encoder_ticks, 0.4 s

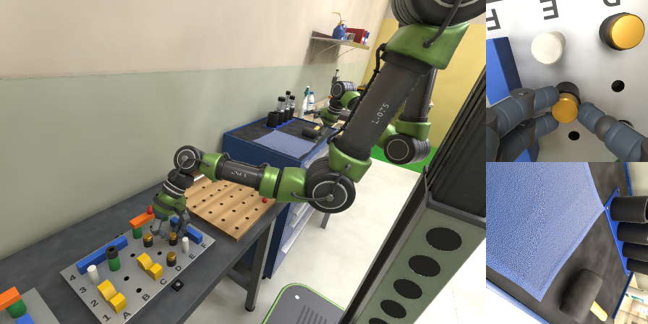R joints 30 -20 136 0 -108 -1, 382 -395 1094, 65 -37 -67, 58 -34 74, 126, tips 0 -75 146, 12 74 147, -12 74 147. L joints 17 4 87 -33 -72 -117, 484 399 913, -1 -3 -100, 26 97 -4, 13, tips 0 16 145, 12 -14 147, -12 -13 146. Torso joints 802. Base. Camera 80 728 1439, 45 -76 -47, -82 -56 11
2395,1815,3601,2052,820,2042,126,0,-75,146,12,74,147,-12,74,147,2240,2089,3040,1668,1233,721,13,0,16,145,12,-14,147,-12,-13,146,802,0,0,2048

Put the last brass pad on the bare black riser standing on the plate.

2395,1815,3601,2052,820,2042,126,0,-75,146,12,74,147,-12,74,147,2240,2088,3057,1671,1220,713,22,0,21,145,12,-19,147,-12,-18,147,802,0,0,2048
